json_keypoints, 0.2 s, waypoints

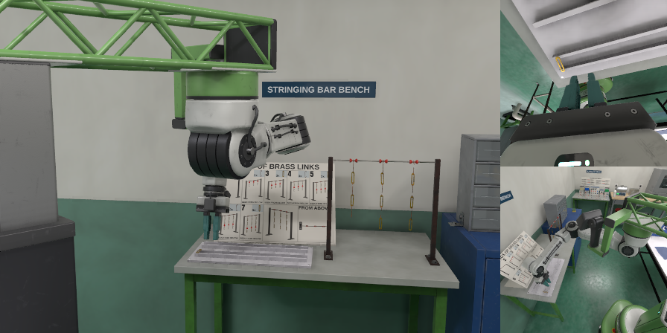R 654 425 897, -20 -13 -97, 54 -84 0, 18. Base. Camera -325 -743 1337, 69 71 -14, 71 -70 0
{"arm": {"points": [678.7, 440.8, 1013.3, 643.7, 440.9, 897.0, 664.6, 408.6, 897.0]}, "base": [0.0, 0.0, 0.000]}

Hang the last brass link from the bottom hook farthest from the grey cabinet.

{"arm": {"points": [658.2, 479.8, 990.2, 622.2, 478.8, 874.1, 643.1, 446.6, 874.2]}, "base": [0.1, -0.2, 0.000]}
